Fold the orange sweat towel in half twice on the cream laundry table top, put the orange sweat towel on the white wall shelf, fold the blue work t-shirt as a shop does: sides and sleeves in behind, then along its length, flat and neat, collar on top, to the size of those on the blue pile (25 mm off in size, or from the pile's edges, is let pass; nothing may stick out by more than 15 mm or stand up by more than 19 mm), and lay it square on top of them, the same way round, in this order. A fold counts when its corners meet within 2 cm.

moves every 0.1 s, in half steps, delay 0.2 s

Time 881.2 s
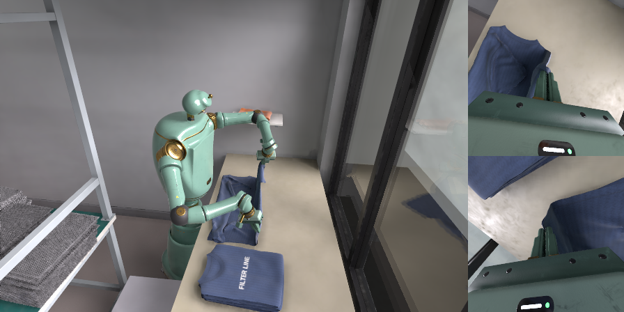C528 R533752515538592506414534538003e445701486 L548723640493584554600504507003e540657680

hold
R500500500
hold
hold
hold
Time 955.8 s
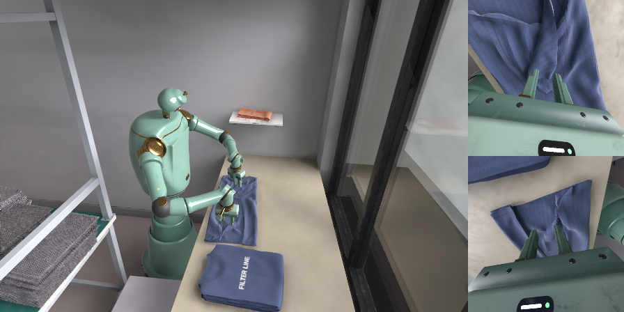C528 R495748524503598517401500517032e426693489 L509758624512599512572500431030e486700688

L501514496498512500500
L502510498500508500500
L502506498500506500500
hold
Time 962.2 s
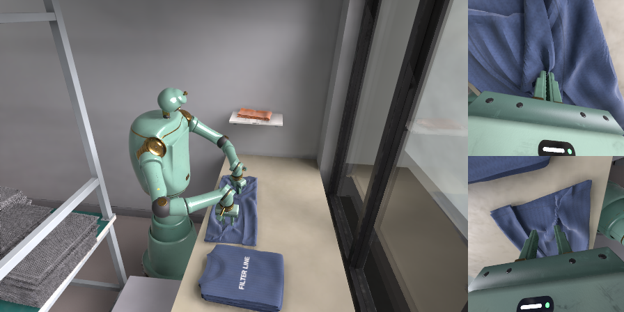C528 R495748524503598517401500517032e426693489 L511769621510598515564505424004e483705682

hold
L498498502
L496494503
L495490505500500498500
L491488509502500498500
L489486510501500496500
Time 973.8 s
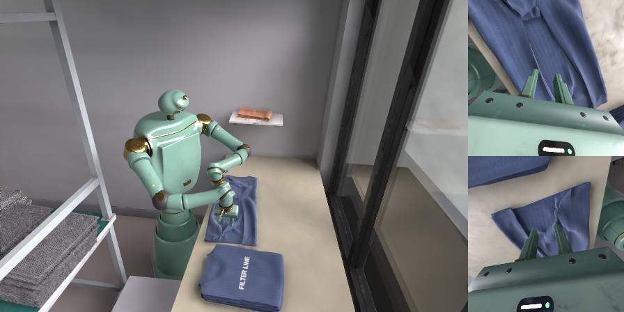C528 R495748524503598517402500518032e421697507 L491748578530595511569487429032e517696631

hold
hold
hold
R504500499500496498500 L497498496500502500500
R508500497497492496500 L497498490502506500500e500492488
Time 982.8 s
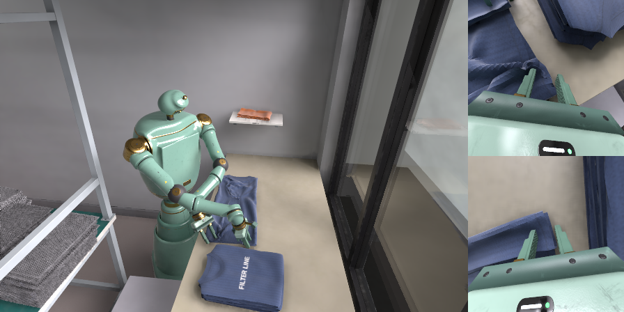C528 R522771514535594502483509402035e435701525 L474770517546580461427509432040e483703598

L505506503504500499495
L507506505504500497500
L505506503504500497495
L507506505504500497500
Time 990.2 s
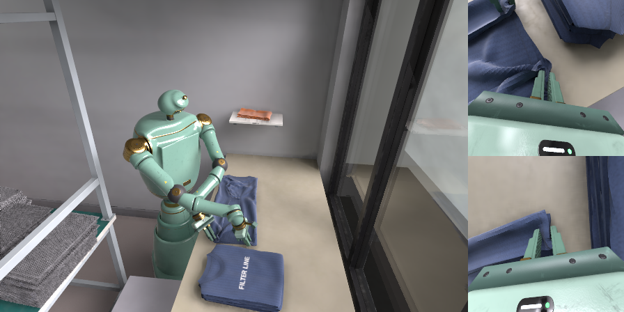C528 R523771515536593505483512402019e434701525 L476770520550580466428517433009e482703598

R501506504506500499496
R499506506506500499500
R499508506504500499495
R499508506
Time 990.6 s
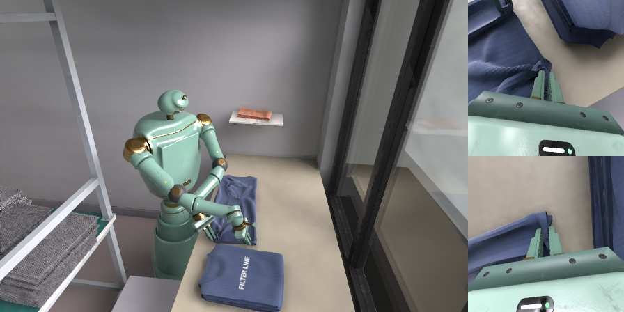C528 R523771515537593509483516403013e434701525 L476770520550580466428517433009e482703598

R501506506502500502500
hold
hold
hold
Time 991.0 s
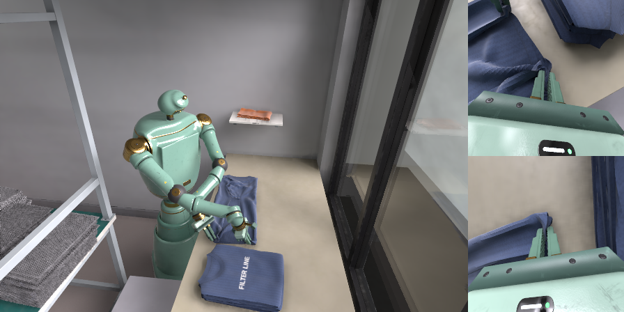C528 R523771516537592510483517403007e435701525 L476770520550580466428517433009e482703598

hold
hold
R498508502
hold
hold
R498506502
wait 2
R500508502
hold
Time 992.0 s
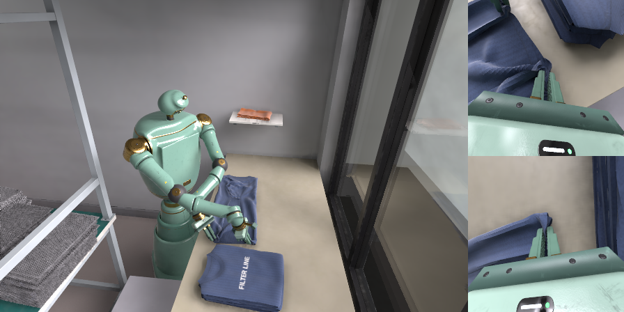C528 R523771516537592510483517403007e435701525 L476770520550580466428517433009e482703598

hold
R498506502
hold
hold
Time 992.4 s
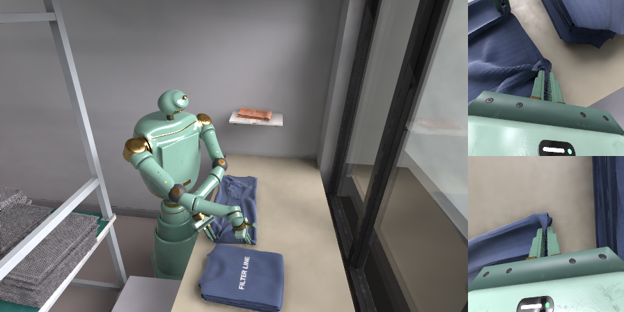C528 R523771516537592510483518403007e435701525 L476770520550580466428517433009e482703598

hold
R500508502
hold
hold
hold
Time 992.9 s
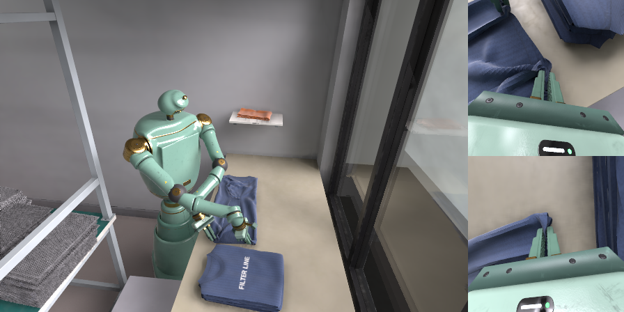C528 R523771516537592510483518403007e435701525 L476770520550580466428517433009e482703598

R498506502
hold
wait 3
R500508502
hold
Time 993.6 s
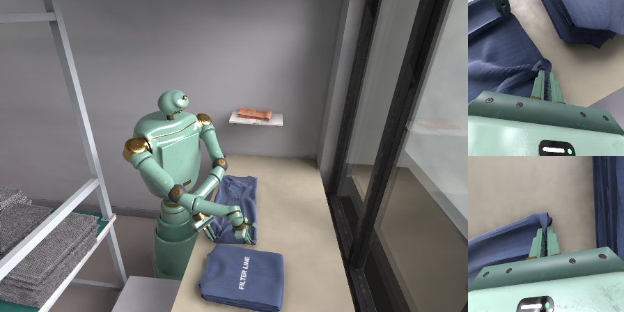C528 R523771516537592510483517403007e435701525 L476770520550580466428517433009e482703598

hold
R498506502
hold
hold
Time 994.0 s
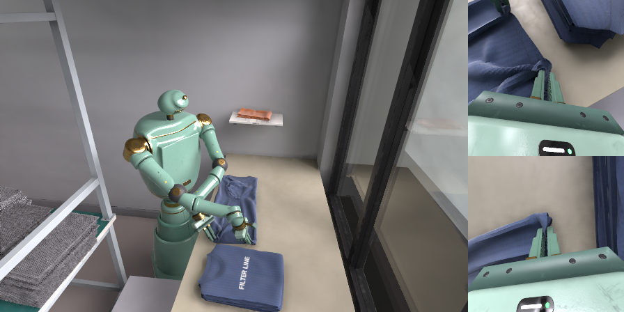C528 R523771516537592510483518403007e435701525 L476770520550580466428517433009e482703598

hold
R500508502
hold
hold
R498506502
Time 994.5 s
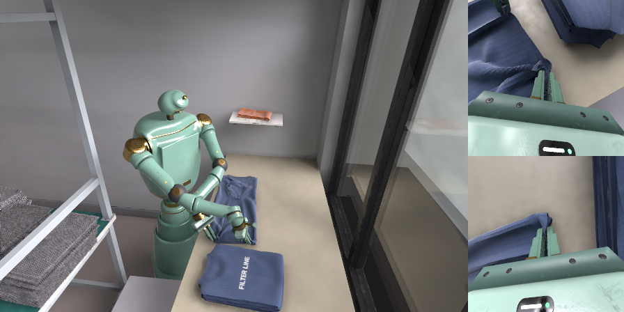C528 R523771516537592510483518403007e435701525 L476770520550580466428517433009e482703598

hold
hold
hold
R500508502
hold
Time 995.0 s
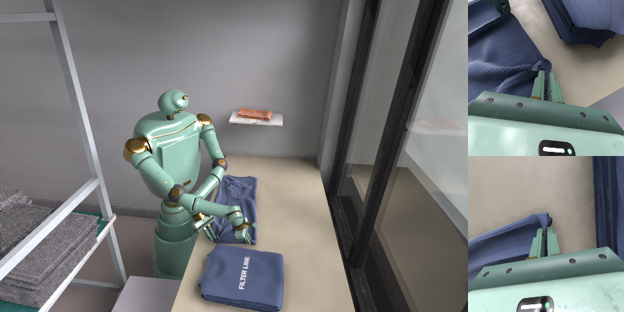C528 R523771516537592510483517403007e435701525 L476770520550580466428517433009e482703598

hold
hold
R498506502
hold
hold
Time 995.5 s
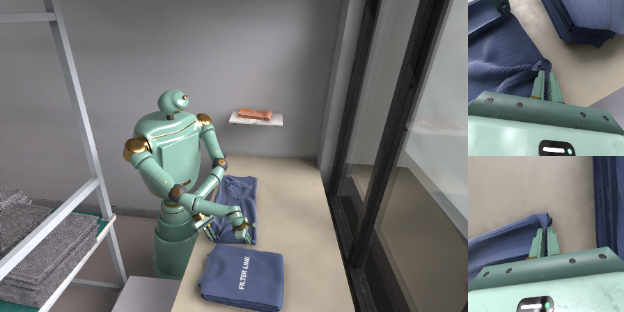C528 R523771516537592510483518403007e435701525 L476770520550580466428517433009e482703598

hold
R500508502
hold
hold
hold
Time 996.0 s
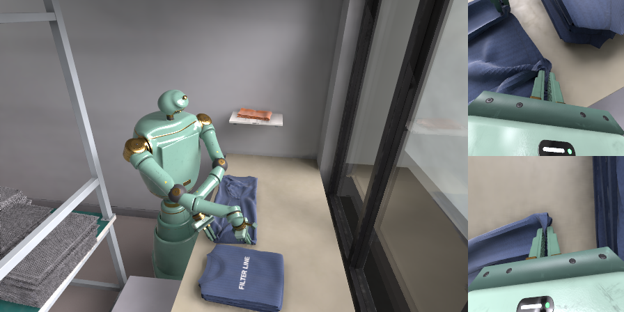C528 R523771516537592510483518403007e435701525 L476770520550580466428517433009e482703598

R498506502
hold
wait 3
R500506500500500500507 L502506500500500500506
R500506498 L500506498
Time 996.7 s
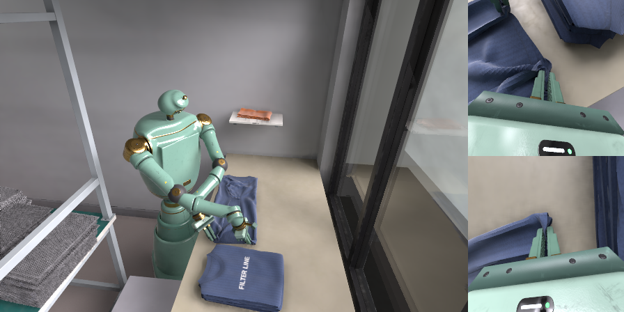C528 R523771516537592510483517403007e435701525 L476770520550580466428517433009e482703598

R498506498
R498508498500500502493 L500506500500500502493
R498508500500500502493 L502506502500500502493
R499506504 L505506503
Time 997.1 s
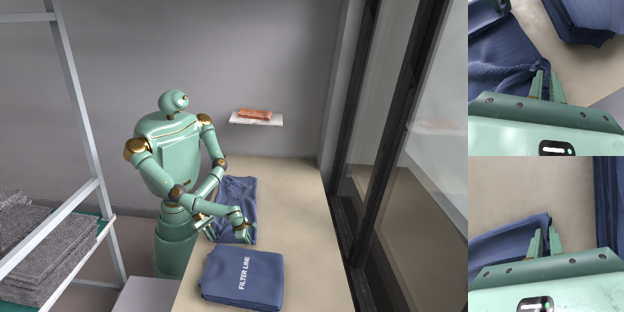C528 R523771516537592510483518403006e435701525 L476770519551579466428517433007e482703598

hold
hold
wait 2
R498504502 L502504502
R499498504500498500500 L503500504
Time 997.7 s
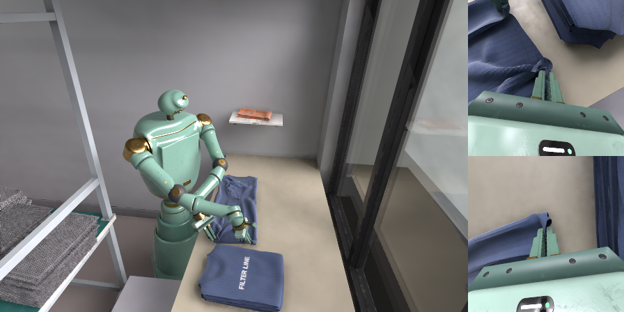C528 R523771517537592510483517403005e435701525 L476770520550579466428517433007e483703598

R501492504498494500500 L503492506500498502500
R501486504498494498500 L503486506501498504500
R499480508500496498495 L501482508499498506500
R499478508500496498500 L499480510499496506500
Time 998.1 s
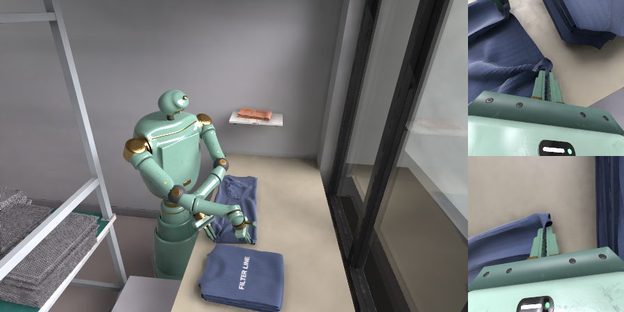C528 R523770517537592510486517402004e434702524 L476768520549580467428516432007e485703599

R502478512 L500482514499494508500
R500480514 L498482514497494508500
R500480516500498498500 L501482518497494508500
R500482516 L501484518499494510500
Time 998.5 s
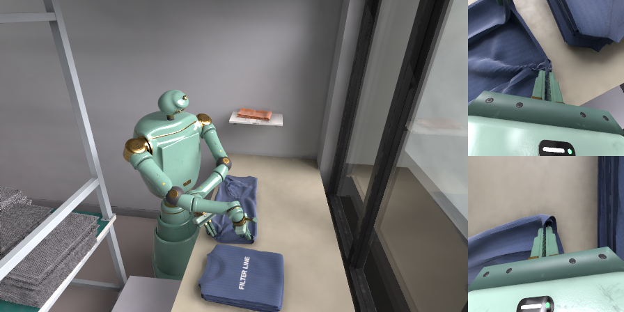C528 R523765520537592511488516402003e432702522 L476764523546582467430511430007e489703601

R501484518 L503486518499494508500
R500488516 L502488516499496506500
R502490514502498498500 L502492514499496504500
R501494510 L499494510499498504500
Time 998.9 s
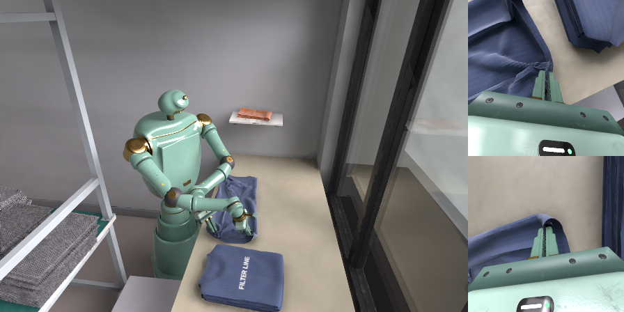C528 R523762523538592511489516402003e431702521 L477761527542585468432506427007e494703605

L499498506
hold
hold
hold
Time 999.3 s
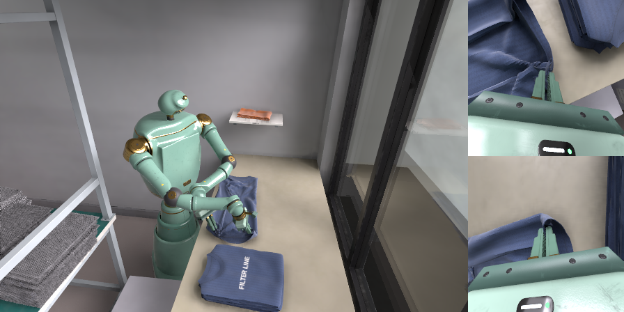C528 R524761524539591512490517402003e430703521 L477761528541585468432504426007e495703606

R498500500 L500500498
R499502496 L497502496502502498500
R499506492500502502500 L497506492501502494500
R499508490 L496508488499504492500
R496510486 L498510486499506492500
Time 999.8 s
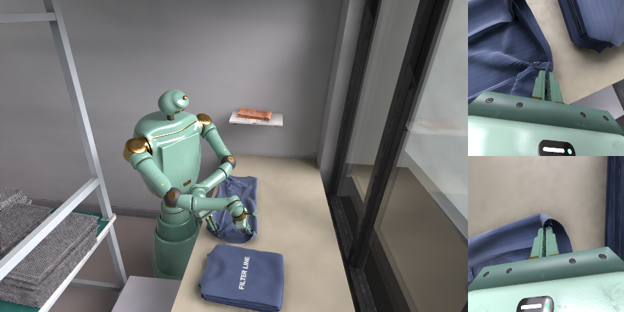C528 R524762523538592512489517402003e431702521 L477761527542585468432506427007e493703605

R496512486498500502500 L496510484501506492500
R496514484498502502500 L496512484501506490500
R498512486 L496514484501506490500
R498512486 L500512484501504492500
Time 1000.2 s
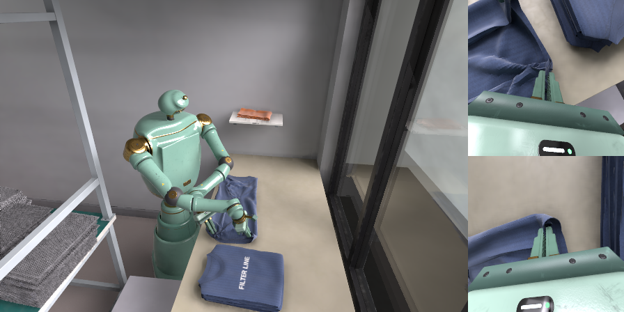C528 R523765520537592511488517402003e431702522 L476764524546582466429511430007e490703602

R498514486498502502500 L498512486501504494500
R498512486 L498512488
R498510488498502500500 L499510490
R499508490 L499508492502500500500
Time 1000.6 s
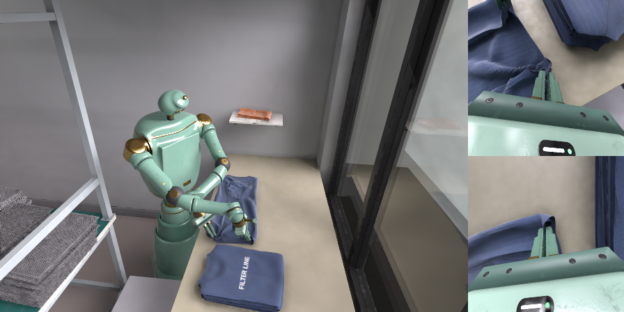C528 R523768517536593510487516402003e433702523 L476767520549580465428515432007e485703599

R499506494498500500500 L499506494
R500502498
hold
hold
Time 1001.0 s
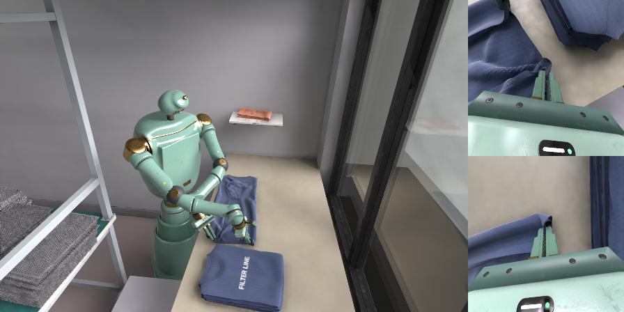C528 R522769515536593509486515402003e433701523 L476768519549580466428516432007e483703598

R497500496498500500510 L500500500
R497500492498500500519
R499498490498502500500
R498496488498502500512
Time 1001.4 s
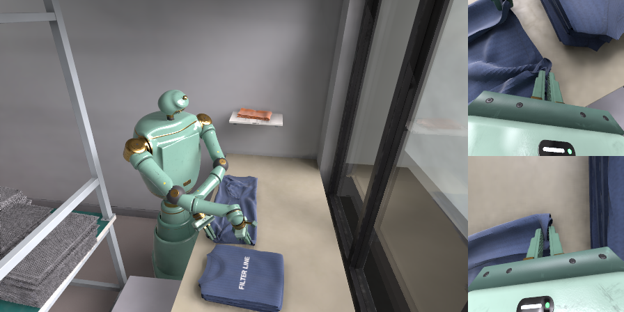C528 R522769515536593508486514402022e433701523 L476768519549580466428516432007e483703598

R496492486496502503500
R494488487494502503504
R497482492
R498480498498500502505
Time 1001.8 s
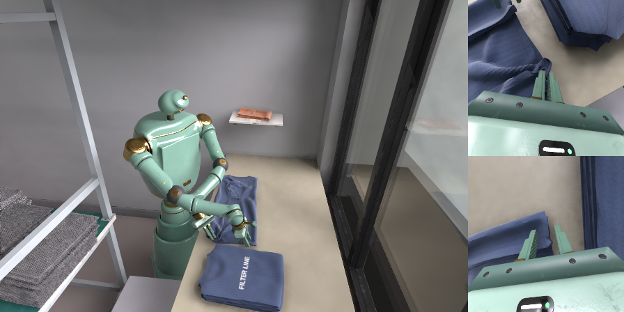C528 R522768512535593505485511402038e433701522 L476768519549580466428516432007e483703598

R499478504
R499478504500500502505
R499482506
R499486506498500502505
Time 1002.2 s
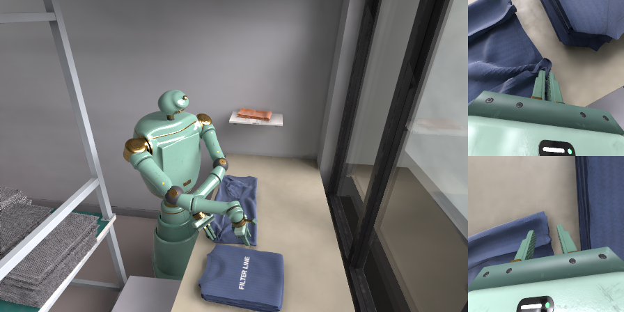C528 R521763512534594504485510402048e432700520 L476768519549580466428516432007e483703598

R499492510499500504500
R502496514
R502498514501500504500
R500498512
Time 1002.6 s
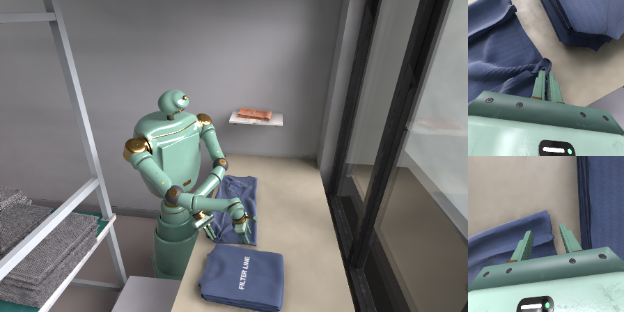C528 R522762514532595504484509402053e433699521 L476768519549580466428516432007e483703598

hold
R498500502500500500503
hold
hold
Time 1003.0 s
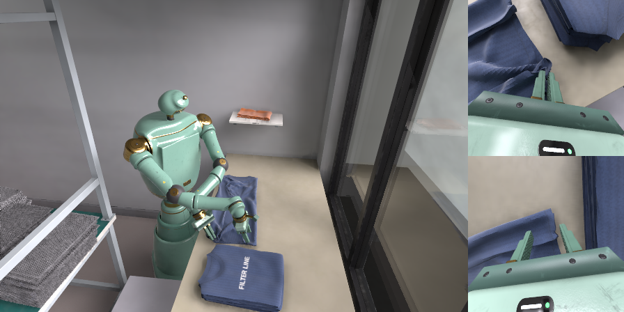C528 R522761515531595504484509402053e433699521 L476768519549580466428516432007e483703598

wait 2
R500502502498502500500
R502504502498502502496
R507508503
R508510503498502502500
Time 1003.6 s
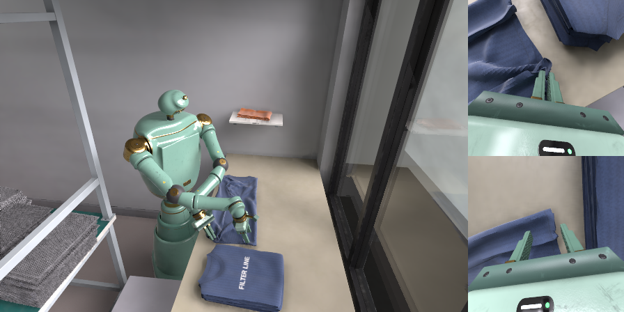C528 R522762516531595503483509402055e434699522 L476768519549580466428516432007e483703598

R507514503
R505516503498502502500
R502516502498502502500
R500516500498502500497
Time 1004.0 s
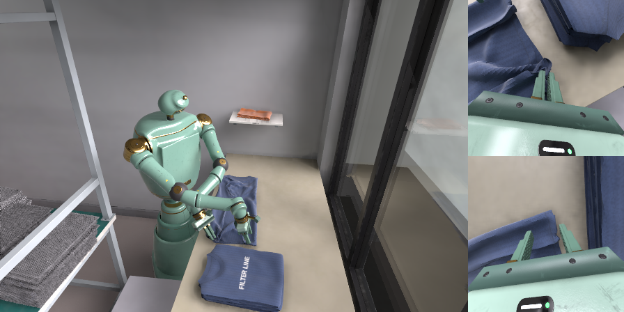C528 R523765516529596502482508402052e438697526 L476768519549580466428516432007e483703598

R500516500500502500497
R500514500500500500497
R500510502
R498508500
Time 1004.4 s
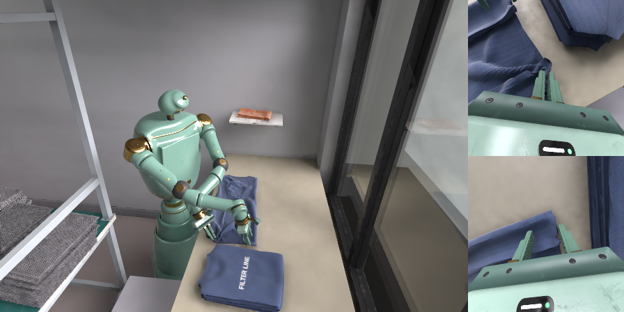C528 R523769516528596501481507402049e440697529 L476768519549580466428516432007e483703598

R498504500
R500500500
hold
hold
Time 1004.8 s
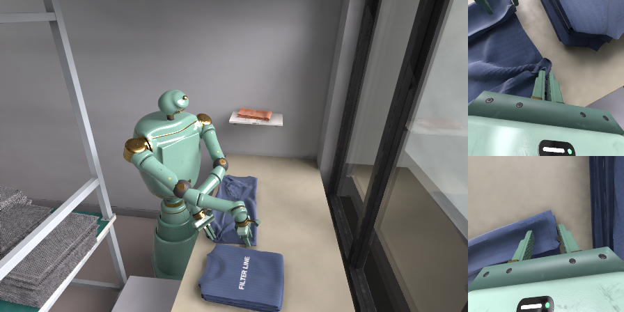C528 R523770516528596501481507402049e440697530 L476768519549580466428516432007e483703598

hold
R500502500
R500506500
R500506502
R500506502
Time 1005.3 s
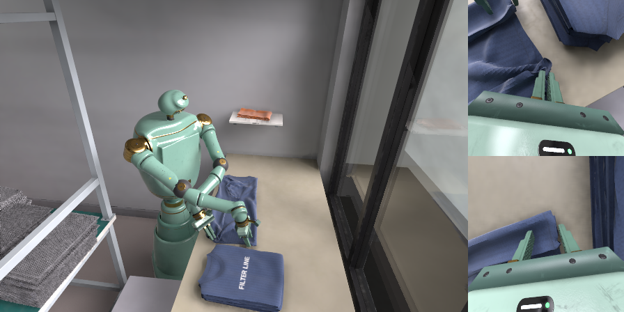C528 R523771516528596501481507402049e440697531 L476768519549580466428516432007e483703598

R498506500
R498508500
hold
hold
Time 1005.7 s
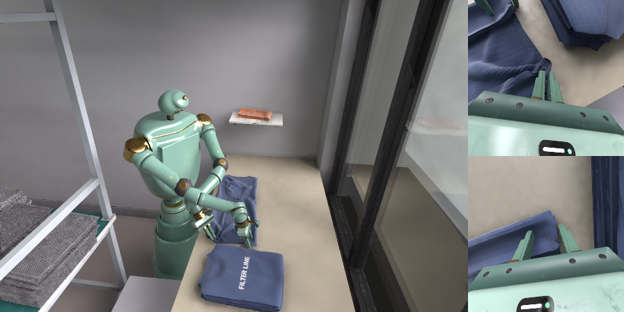C528 R524772516528596501481507402049e441696532 L476768519549580466428516432007e483703598

hold
hold
hold
R498506500500500500496
R498506502
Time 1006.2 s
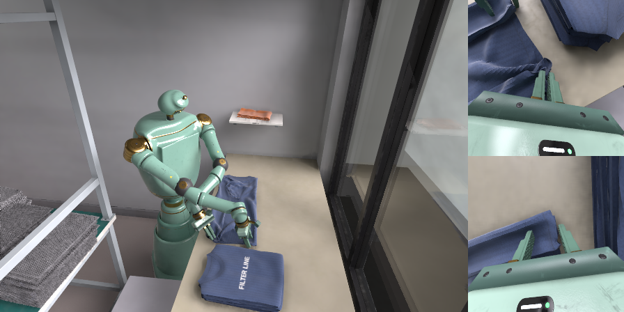C528 R524772516528596501481507402049e442696532 L476768519549580466428516432007e483703598

R499508504500500500492
R499508506
R499506506500500500496
R499506508502500500500
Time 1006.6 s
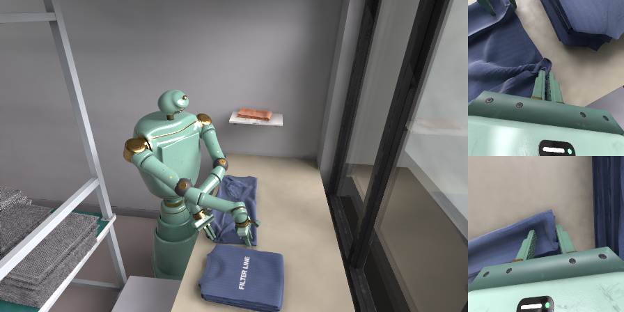C528 R524772517528596501481507402039e441696532 L476768519549580466428516432007e483703598

R499508506502500500494
R499508508502500500500
R499508506502502502495
R499506508502502502500
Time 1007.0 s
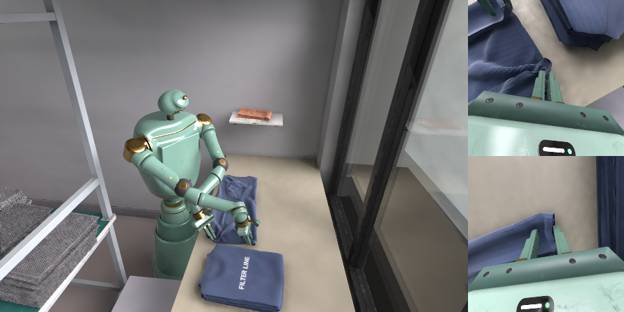C528 R524772518529596502481508402029e441697532 L476768519549580466428516432007e483703598

R499506506502500500495
R499508506504500499500
R499508506506500499494
R499506508506500499500
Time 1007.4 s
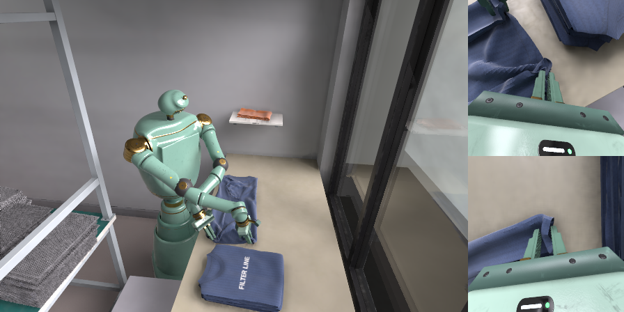C528 R524772519529596505481511403020e441696532 L476768519549580466428516432007e483703598

R499506506506500499492
R499506508504500499492
R497508508502500500500
R497506507
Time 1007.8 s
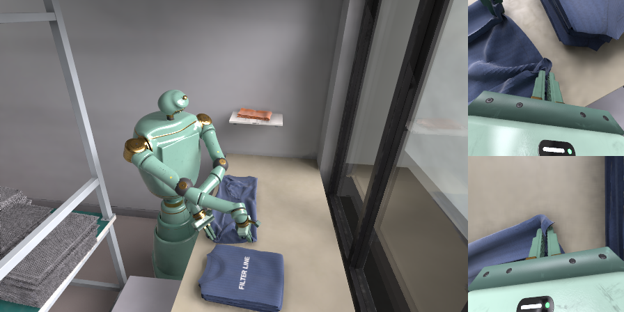C528 R525771520530595509481515403007e442696532 L476768519549580466428516432007e483703598

hold
hold
R497502505500498500500 L500496502
R497498505500496500500 L501492506
